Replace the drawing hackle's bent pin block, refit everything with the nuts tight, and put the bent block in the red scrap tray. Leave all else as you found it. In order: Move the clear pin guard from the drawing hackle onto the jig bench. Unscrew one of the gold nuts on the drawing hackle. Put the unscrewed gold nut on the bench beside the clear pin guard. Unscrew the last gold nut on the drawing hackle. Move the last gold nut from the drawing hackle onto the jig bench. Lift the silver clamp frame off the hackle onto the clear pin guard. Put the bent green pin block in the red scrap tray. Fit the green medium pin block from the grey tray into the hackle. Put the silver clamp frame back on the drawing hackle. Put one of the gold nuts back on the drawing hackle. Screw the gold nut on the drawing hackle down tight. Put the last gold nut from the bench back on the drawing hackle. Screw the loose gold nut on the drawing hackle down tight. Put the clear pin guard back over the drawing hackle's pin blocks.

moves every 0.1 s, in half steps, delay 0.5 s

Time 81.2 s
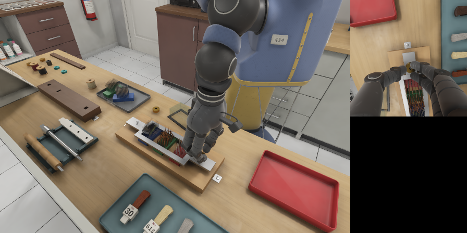C542 R520606336499600499425499434008t500484677i515514678m485515678e484467428

R503496497500598500500
R503498499502598501500i500496498m500496498
R501498496502598501500e480528490
R501498496500598500500
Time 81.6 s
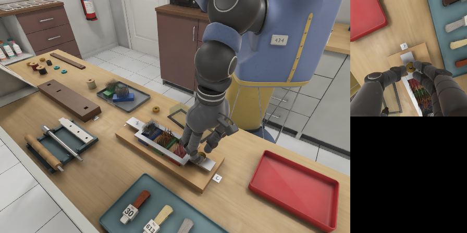C542 R520605335500600500405500469014t500484677i515521681m485521681e480471428

R499500497500598500500
R498498499500598500500e481528494
R496496499499600502500
R496498499502600501500e481530494
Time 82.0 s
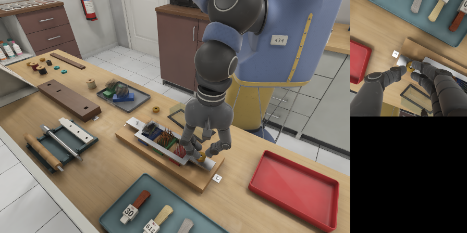C542 R520605334500600500409500542009t500484677i515516678m485516678e477476427

R497498501502598501500
R497498503500598500500
R497498503500598500500e482528499
R496498505500598500500
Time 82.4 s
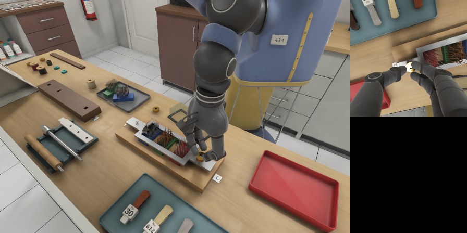C542 R519605333500600500463500593009t500484677i515515678m485515678e473481427

R496498505501596503500
R499498504502594501500e487524496
R501498504500594500500
R500498506500594500500
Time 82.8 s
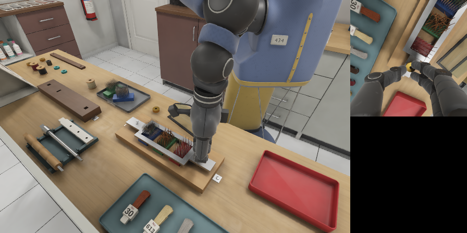C542 R518605333501600500536500593009t500484677i515515678m485515678e469486427

R501496509502594501500e486524498
R501496509502594501500e486526498
R502498507500594500500e488522498
R505498506500594500500
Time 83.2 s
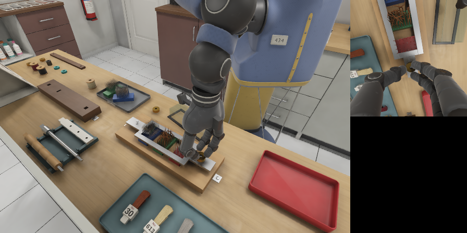C542 R517605334500600500593500538009t500484677i515515678m485515678e466490427

R505498506500594500500
R506498506500594500500e490520497
R506496506502594501500e491522495
R505498506502594501500e493518496
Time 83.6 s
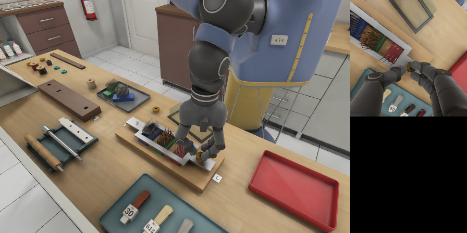C542 R517605335500600500597500476009t500484677i515515678m485515678e463494428

R507498504500594500500
R507498504500594500500e487530494
R508496502500594500500e488534490
R506500500500584500500e492524493
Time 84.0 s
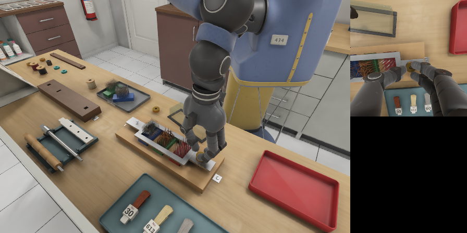C542 R518605336500600500557500418009t500484677i515515678m485515678e462497427

R504512501500550500500
R504520501500508500500
R501518504500460500500
R498516506502422501500e499506497
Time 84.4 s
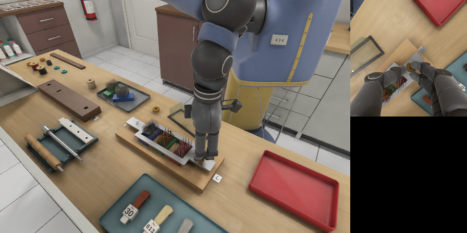C542 R519605337500600500489500401009t500484677i515515678m485515678e460502427

R496514505502406501500m500502502
R497514503502404501500i500501502
R497514503502404501500
R497514503502404501500m500504503e504500495
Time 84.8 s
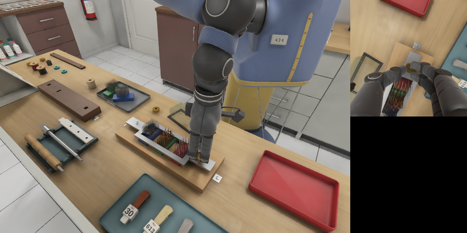C542 R519607336500600499480499402007t500484677i515514677m485514677e459502426

R495514503502406501500i500502503m500505503e502502494
R495514503502406501500i500503503m500506503e504498493
R497514501501404503500m500507504e509494492
R498516499501404503500e509494490
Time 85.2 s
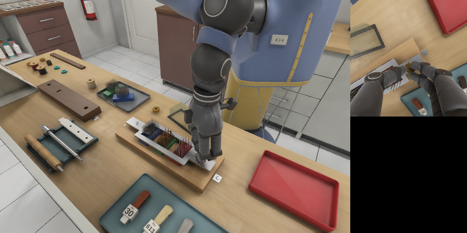C542 R518607336500600499548499412006t500484677i515513676m485512676e460500427

R498516499501404503500i500503504m500508504e509492490
R499516497501402503500i500504504e509490490
R501516498499400502500m500509504e511492491
R501516498499400502500i500504503m500509503e511492493
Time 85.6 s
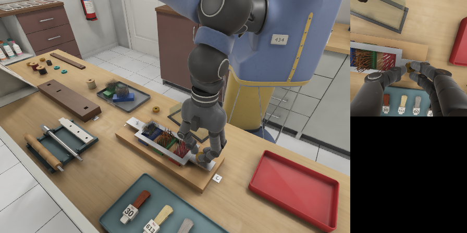C542 R517606335501600499593499464006t500484677i515514677m485512677e461498427

R501516498499402504500e511490493
R503518499497402503500i500505503m500509503e509490492
R504518499497400501500e508490494
R506518500497400501500e508492496
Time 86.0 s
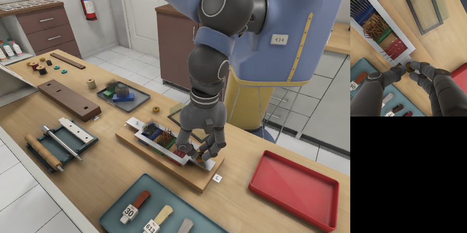C542 R518606334501600500590499544007t500484677i515514678m485513678e464494426

R506518502497402501500e507492498
R506518502498402499500m500509503e506492500
R505518504498400499500e504494499
R507518504498400499500e504494501
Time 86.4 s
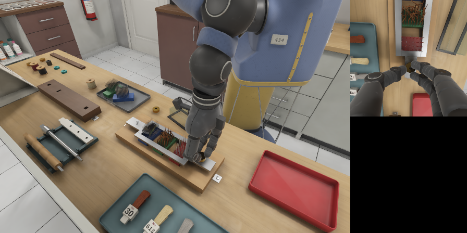C542 R518606333500600501537499593008t500484677i515515678m485514678e467490425

R506518506498400499500e503492503
R504518508499400497500e503492505
R504518508499402497500e503492505
R504518508499402497500e503492505
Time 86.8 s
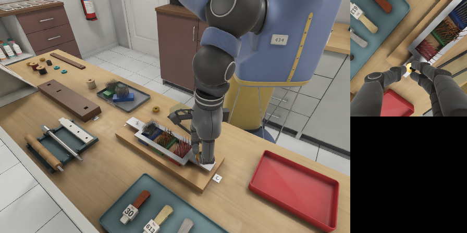C542 R519606333500600501474499597008t500484677i515515678m485515678e471485425

R501518509499400497500i500504502e503494505
R501518509499400497500e503494505
R501518509499400497500m500507503e503492503
R500516506501400498500i500505503e506490502
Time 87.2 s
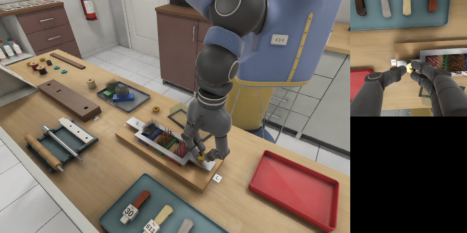C542 R520606334499600501412499547009t500484677i515515678m485516678e474481425

R500516506501400498500m500507503e506492500
R500516506501422498500e504496501
R501516504501462498500i500506503e498502499
hold
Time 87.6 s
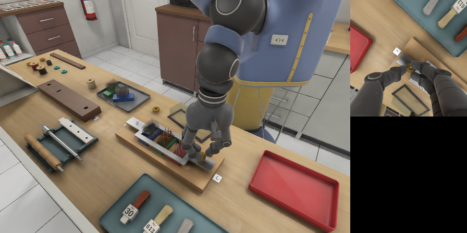C542 R520606335499600500401499484008t500484677i515515678m485515678e477476427

hold
Ri500507503
R501510503
R501496503
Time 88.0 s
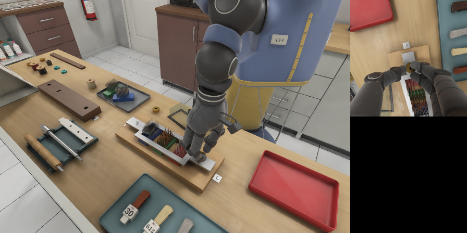C542 R520606336499600499423499437008t500484677i515514678m485515678e479472427

R502490501501520498500i500507503e480520502
R504490499501560498500e469534499
R504492499501588498500i500497499m500497499e475532494
R505494497500598500500i500495498m500494498e481526492
R503496497500598500500
R501498496500598500500
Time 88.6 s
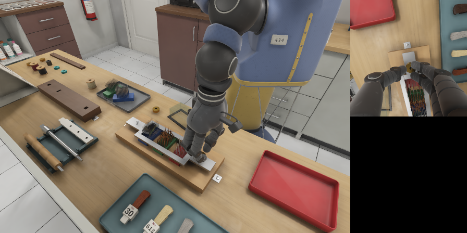C542 R520605336499600500422499438012t500484677i515518680m485520680e478473428

R499498497502598501500m500498499e484528491
R499498497502598501500i500499499
R499498497500598500500
R499498497499598502500e483528495
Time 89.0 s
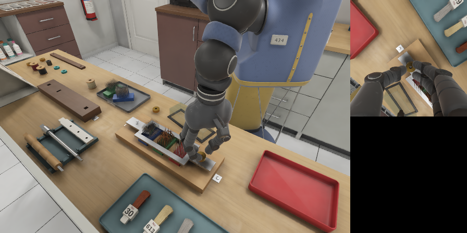C542 R520605335500600500400500499011t500484677i515517679m485518679e474479427

R498498499499598502500
R497498501500598500500
R497496501500598500500e486524498
R497498501502598501500
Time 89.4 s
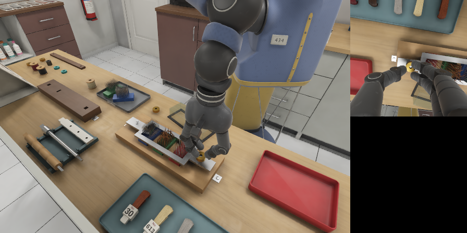C542 R520605334500600500426500567009t500484677i515515678m485515678e471483427

R497498503502598501500
R497498503500598500500e484526499
R496498505500596500500
R498498508500596500500
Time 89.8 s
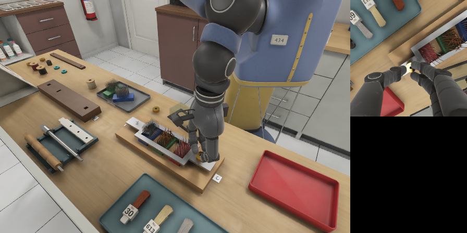C542 R519605333500600500491500600008t500484677i515515678m485515678e468488426

R500498506500594500500e488522498
R500498506502594501500
R500498506502594501500e489522496
R502496507500594500500
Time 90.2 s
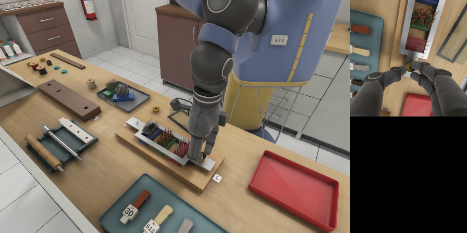C542 R518605333500600500561500579008t500484677i515515678m485515678e465492427

R502498507500592500500
R504498508502590501500e492518498
R506496506502588501500
R505498506500588500500e498504499
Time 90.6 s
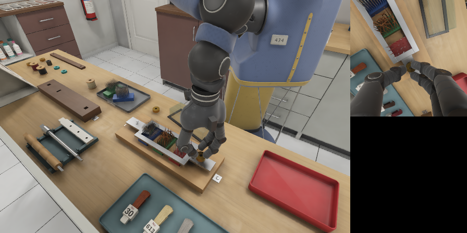C542 R517605335500600500598500519008t500484677i515515678m485515678e463496427

R505496506499592502500
R506496506500592500500e504496499
R507498504500590500500e506490500
R506498502500588500500
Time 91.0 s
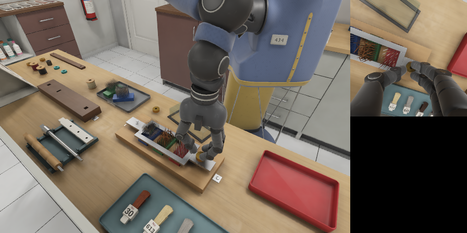C542 R517605336500600500587500451008t500484677i515515678m485515678e461498427

R508496500500588500500
R508498502500592500500
R506506502500570500500e490528493
R504518501500530500500e486538490
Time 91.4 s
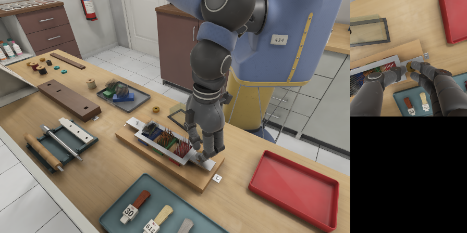C542 R518605336500600500536500407009t500484677i515515678m485515678e462496428

R499520502500482500500e492524493
R499516504500438500500e496508499
R498514506502412501500i500502502e500502500
R496514505503404499500m500504503e500502500
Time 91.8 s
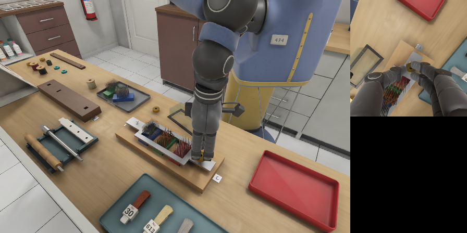C542 R519605336500600500471500404008t500484677i515515678m485515678e461498427

R497514503503404499500i500503503e503498499
R497514503502406501500m500505503e503496497
R497514503502406501500m500506504e506496495
R495514503502404501500i500505504m500507504e506494494
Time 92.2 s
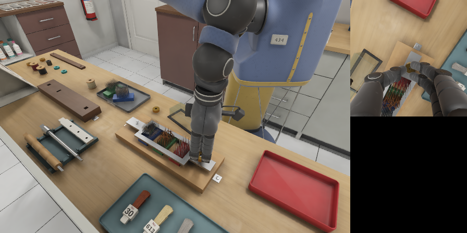C542 R519606336500600499493499400006t500484677i515513676m485512676e461499427

R496514501501404503500m500508504e509492492
R498514499501404503500i500505504m500509504e509492490
R498516499501404503500e512492489
R498516499499402502500i500506504m500510504e511490493
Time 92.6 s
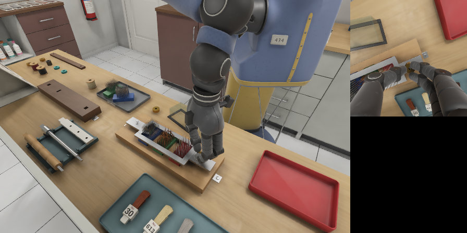C542 R518606335501600499566499425005t500484677i515513677m485511676e462497427

R501516498499402502500e511490493
R501516498499402502500i500507504m500510504e512490489
R503516499499400502500m500511504e511490491
R503516499497400501500e511490493
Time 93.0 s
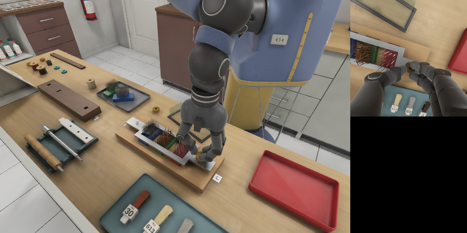C542 R517606335501600500598499478006t500484677i515513677m485512677e464493427

R504516499497400501500e513490493
R506518500497402501500i500507503m500511503e513490493
R506518500497402501500m500511503e510490495
R506518502497400501500m500511503e509490497
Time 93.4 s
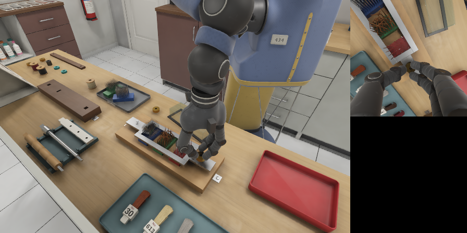C542 R517606334501600500587499549007t500484677i515514678m485513678e467489426

R507516504498400499500m500511503e507490498
R506518506498402499500e506492500
R506516506498400499500e506490500
R504516508498400499500
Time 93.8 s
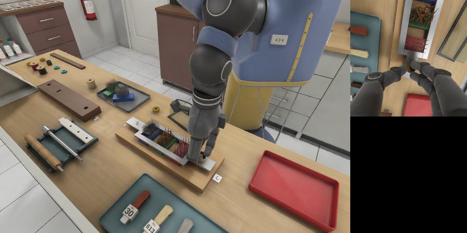C542 R518606333501600501532499595008t500484677i515515678m485514678e471484425

R504516508499400497500m500508504
R503516509499402497500
R501516509499402497500e505494504
R501518509499400497500i500504504m500507504e503494503
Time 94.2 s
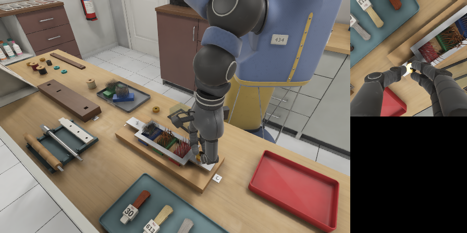C542 R519606333500600501460499592010t500484677i515516678m485516678e475479425

R500518508499400497500e506492502
R500518506499400497500e508490502
R500518506499400497500i500506503m500508503e510490501
R500518506501408498500e511490499
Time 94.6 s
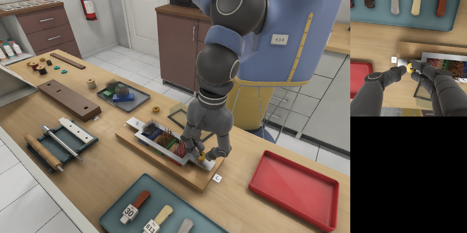C542 R520606334499600501409499541009t500484677i515516678m485516678e479474426

R501518504501442498500i500507503m500508503e503500497
R501518503501478498500i500508503
hold
Ri500509503
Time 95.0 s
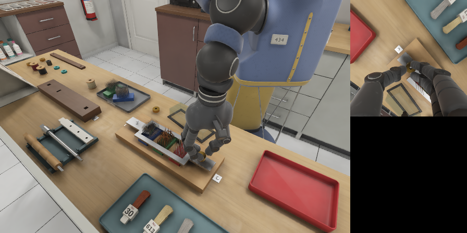C542 R520606335499600500405499469008t500484677i515513678m485515678e483469427

R503514503
R503504503m500508504e477524499
R502492501501504498500i500509504e463534503
R500490500501534498500i500508503m500506503e466532502
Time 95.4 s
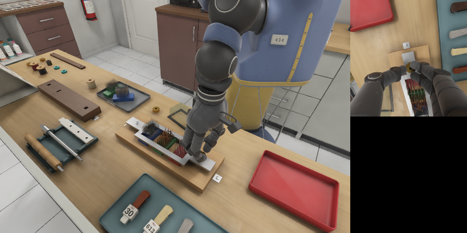C542 R520606336499600499421499439008t500484677i515513678m485515678e485467428

R502492501501566498500i500502500m500503501
R504492499501584498500i500495498m500496498e491512495
R505494497500590500500i500493497m500493497
R505496497500594500500
R501500496500596500500
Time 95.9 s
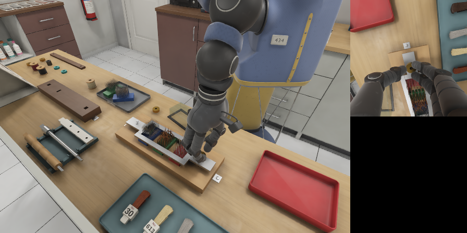C542 R520605335499600500418499443014t500484677i515521681m485521681e480471428

R499500497502596501500e480530490
R499498497502596501500
R499498497500596500500
R499496497499596502500
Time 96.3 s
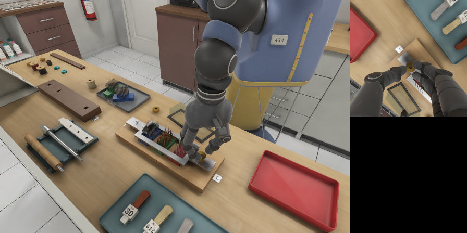C542 R520604335500600500400500504011t500484677i515517679m485518679e478474428

R496496501499596502500e481530494
R496498501500596500500
R497500501500596500500
R497498501502596501500
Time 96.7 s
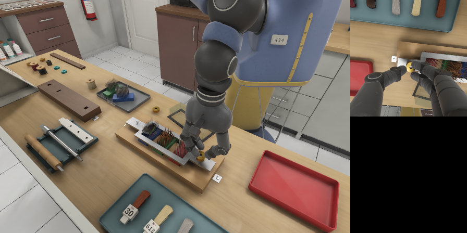C542 R520605334500600500428500570009t500484677i515516678m485516679e474479427

R499496504502596501500e484528497
R498498506500596500500
R496498505500596500500
R496498505500596500500
